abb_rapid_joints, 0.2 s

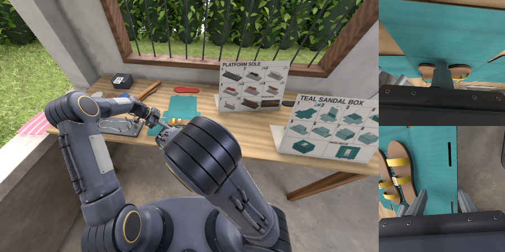R joints -72 55 -35 106 -11 25 149, 424 76 17, 42 -3 -91, -90 5 -42, 57. L joints 8 49 -1 78 26 61 64, 552 136 18, -3 -68 -74, 100 -5 1, 0. Torso joints 405. Base. Head 0 51. Camera 46 1 634, 63 0 -77, 0 -100 0
T_ROB_R: MoveAbsJ [-72.5,55.3,-35.2,105.6,-10.6,24.7,149.0], vmax, fine, tool0;
T_ROB_R: g_MoveTo 57.2;
T_ROB_L: MoveAbsJ [8.1,48.9,-1.2,78.1,26.2,61.0,64.0], vmax, fine, tool0;
T_ROB_L: g_MoveTo 0.0;
Set_torso [405.4];
Set_base [0.0,0.0,0.0];
Set_head [-0.2,50.6];

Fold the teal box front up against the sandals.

T_ROB_R: MoveAbsJ [-65.0,51.4,-30.2,99.3,-9.2,34.3,142.4], vmax, fine, tool0;
T_ROB_R: g_MoveTo 56.0;
T_ROB_L: MoveAbsJ [8.0,49.5,-1.4,78.3,25.9,60.3,64.1], vmax, fine, tool0;
T_ROB_L: g_MoveTo 0.5;
Set_torso [404.5];
Set_base [0.1,0.0,0.0];
Set_head [-0.4,50.6];
